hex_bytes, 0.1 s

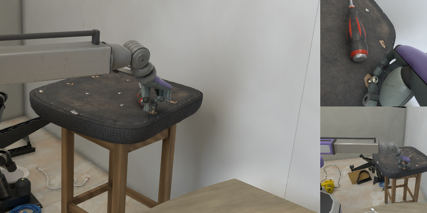R 20 577 1500, 8 100 -6, 55 1 84, 1, tips 17 33 104, 18 63 104, 7 34 79, -8 30 72, -17 31 64. Camera 783, 2 35 94, 100 -7 0

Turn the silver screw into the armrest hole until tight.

7F980C8007BD7B7675FE9800800800800800800800806814801807819800800800
